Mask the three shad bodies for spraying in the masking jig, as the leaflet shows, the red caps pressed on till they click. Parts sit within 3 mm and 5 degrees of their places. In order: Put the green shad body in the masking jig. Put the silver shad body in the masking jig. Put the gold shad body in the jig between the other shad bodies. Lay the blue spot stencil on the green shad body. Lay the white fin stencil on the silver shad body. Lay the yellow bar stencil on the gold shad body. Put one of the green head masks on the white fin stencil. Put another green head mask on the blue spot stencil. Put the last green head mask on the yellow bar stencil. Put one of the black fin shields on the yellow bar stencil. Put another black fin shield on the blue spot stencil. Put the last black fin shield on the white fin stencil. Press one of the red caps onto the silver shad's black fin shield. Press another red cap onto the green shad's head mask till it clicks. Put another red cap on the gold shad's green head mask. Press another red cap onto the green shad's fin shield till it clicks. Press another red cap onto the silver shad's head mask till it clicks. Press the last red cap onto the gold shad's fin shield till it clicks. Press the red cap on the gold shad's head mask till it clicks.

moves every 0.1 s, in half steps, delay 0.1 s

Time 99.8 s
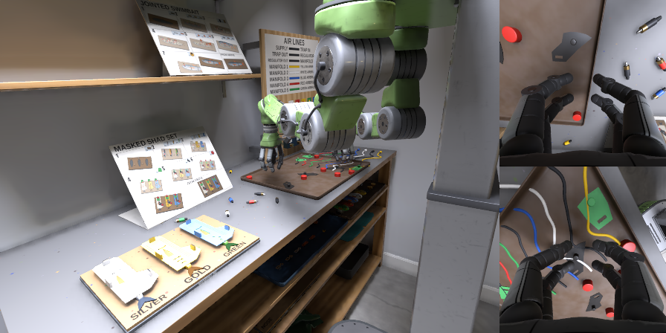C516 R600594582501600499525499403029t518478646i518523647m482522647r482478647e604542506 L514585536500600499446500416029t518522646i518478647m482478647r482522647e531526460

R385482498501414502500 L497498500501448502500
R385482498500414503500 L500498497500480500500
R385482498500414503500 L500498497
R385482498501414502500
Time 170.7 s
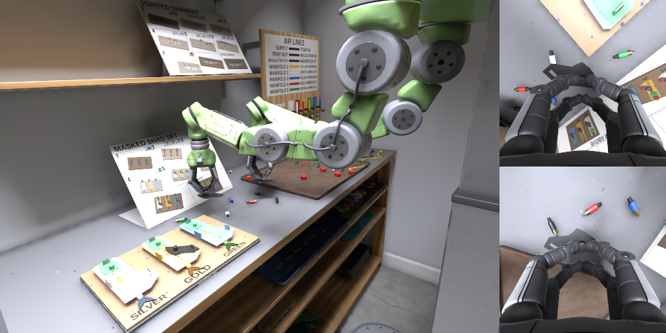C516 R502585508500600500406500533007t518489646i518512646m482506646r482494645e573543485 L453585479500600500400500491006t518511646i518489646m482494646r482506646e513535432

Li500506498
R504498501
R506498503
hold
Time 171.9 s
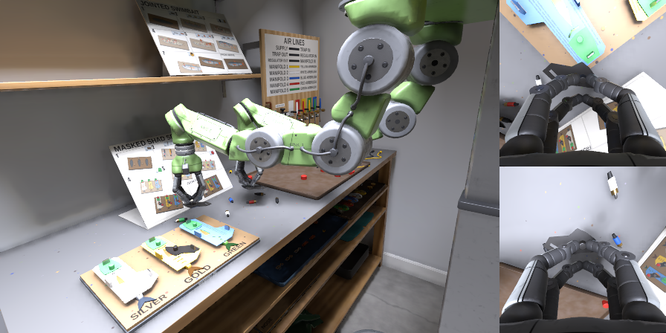C516 R488585490500600499403500524007t518489646i518512646m482506646r482494646e563543474 L441585455500600499402500482007t518511646i518488646m482494646r482506646e507535417

B487553557
B489547552
B492538542
L508496509 B494526528
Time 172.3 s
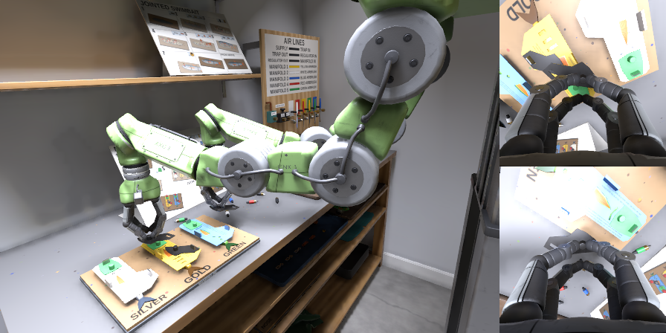C516 R466585450500600500400500509007t518489646i518512646m482506646r482494646e543543448 L426585408501600501406501466007t518511646i518488646m482494646r482506646e497535383

B497512513
hold
hold
hold
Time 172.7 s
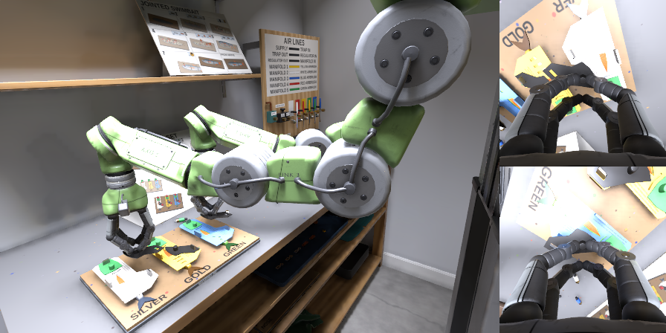C516 R463585442500600500400500505007t518489646i518512646m482506646r482494646e538543439 L424585399500600500407500463007t518511646i518488646m482494646r482506646e495535371

hold
hold
hold
hold
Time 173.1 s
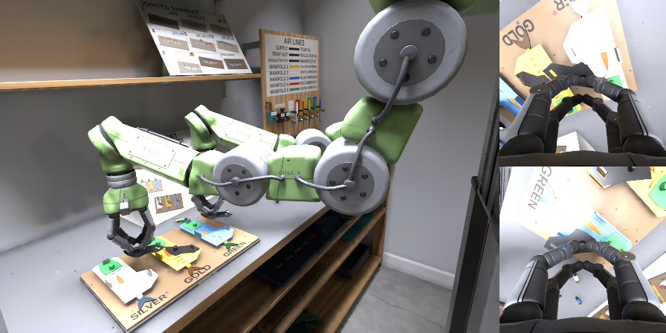C516 R463585442500600500400500505007t518489646i518512646m482506646r482494646e538543439 L424585399500600500407500463007t518511646i518488646m482494646r482506646e495535371

hold
hold
hold
R501512495 L492506479500522500500
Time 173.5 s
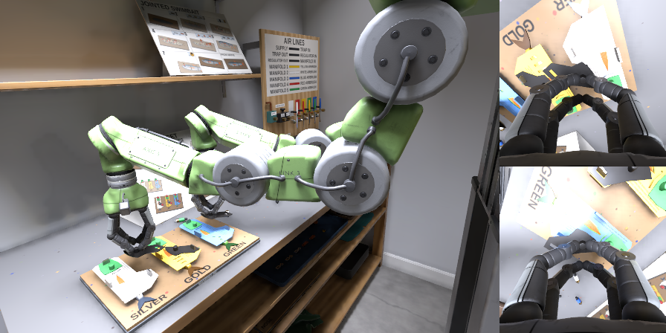C516 R463585442500600500400500505007t518489646i518512646m482506646r482494646e538543439 L424585399500600500407500463007t518511646i518488646m482494646r482506646e495535371

R499524491 L484514461500540500500
R500530493 L487526466500534500500t500495498i500507497m500507497r500493497
R501524497 L494532482500516500500t500494497i500509496m500509496r500492496
R504514500 L502522496t500495498i500507497m500507497r500493497
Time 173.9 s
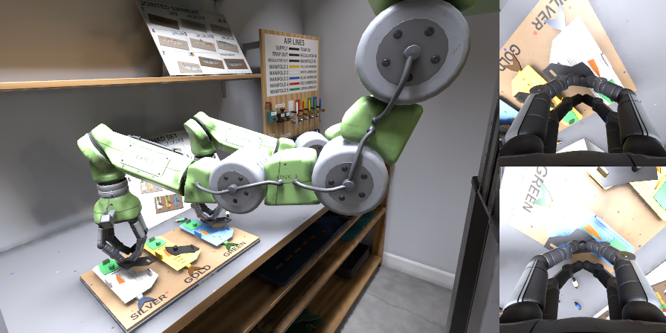C516 R462590441500600500400500505007t518489646i518512646m482506646r482494646e538545438 L421589393501600500402501483007t518511646i518488646m482494646r482506646e493538369

Lt500496498i500506498m500506498r500494498
L505498501499500503500
Lm500506497
hold
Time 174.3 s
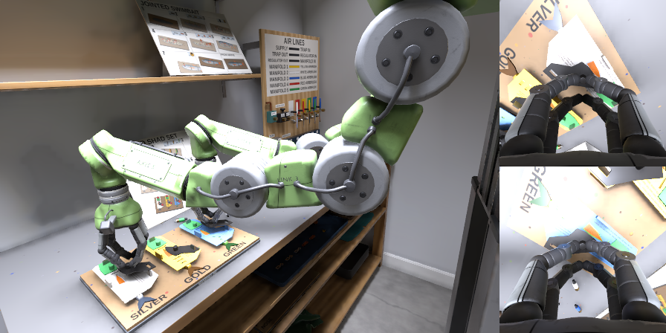C516 R463591441500600500400500505007t518489646i518512646m482506646r482494646e538546438 L421591393500600500401500484007t518511646i518488646m482494646r482506646e494539369

L501494502
R502488499 L501486502
R502480499 L502480499
R502490499 L503492498
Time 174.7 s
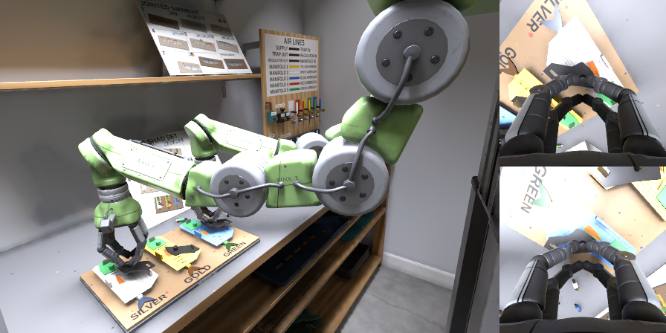C516 R462590441500600500400500505007t518489646i518512646m482506646r482494646e538546438 L421590393500600500401500484007t518511646i518488646m482494646r482506646e494539369

R504512500 L503510498
R503520501 L503518501
R503516501 L501514502
R503512501 L503512501
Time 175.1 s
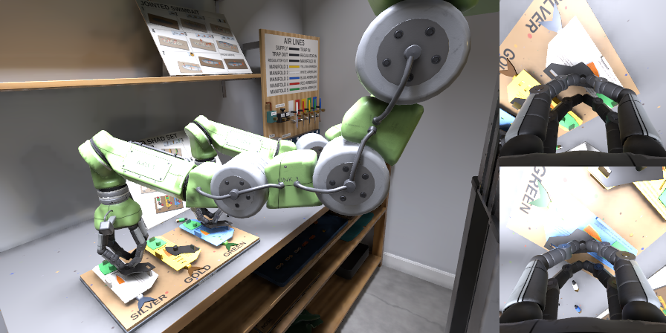C516 R462592441500600500400500505007t518489646i518512646m482506646r482494646e538546438 L421592393500600500401500484007t518511646i518488646m482494646r482506646e494539369

R503512501 L504512500
R503510501 L504510500
R503510501 L503510501
R504512500 L503510501
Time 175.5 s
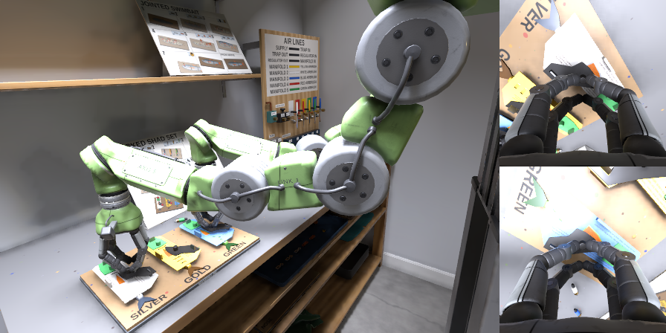C516 R462595441500600500400500505007t518489646i518512647m482506646r482494646e538547438 L421594393500600500401500484007t518511646i518488646m482494646r482506646e494541369

R503512501 L503510501
L503506501
hold
Rt500507498i500491497m500493497r500507497
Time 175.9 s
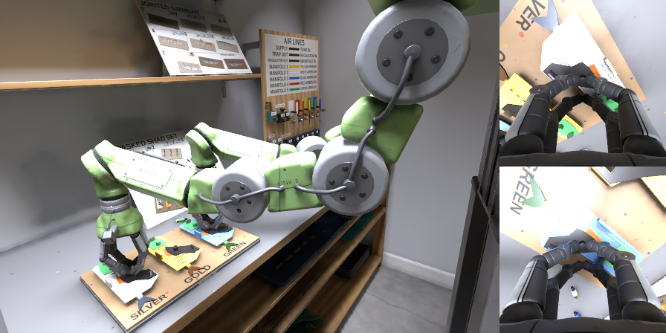C516 R462597441500600500400500505007t518489646i518511646m482506646r482494646e539548438 L421596393500600500401500484007t518511646i518488646m482494646r482506646e494542369

Rt500506498i500493498m500495498r500505498
Rt500504498i500494498m500496498r500504498 Lt500497499i500505498m500505498r500496498
Rt500501499i500498499m500499499r500501499 Lt500499499i500502499m500502499r500498499
Rt500499500i500501500m500501500r500499500 Lt500501500i500499500m500499500r500501500
Rt500499500m500501500r500499500 Lt500501500m500498500r500501500
Rt500498500i500502500m500502500r500498500 Lt500502500i500498500m500498500r500502500
Rt500497500i500503500m500503500r500497500 Lt500503500i500497500m500498500r500503500
Rt500494500i500507500m500508500r500492500 Lt500506500i500494500m500493500r500507500
Rt500493500i500508500m500509500r500492500 Lt500504500i500495500m500491500r500509500
Rt500493501i500508501m500508501r500493501 Li500498500
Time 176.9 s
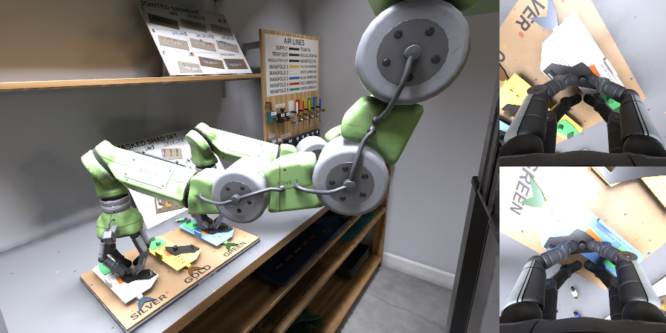C516 R462597441500600500400500505012t518485646i518514646m482510646r482490646e539548438 L421597393500600500401500484015t518516646i518485646m482490646r482510646e494542369

Rt500494501i500506501 Li500499500
R503498501 L503496501
R503488501t500500499i500499500m500499500r500501500 L503488501
R504474502t500506498i500492498m500493497r500507497 L503474501r500501500
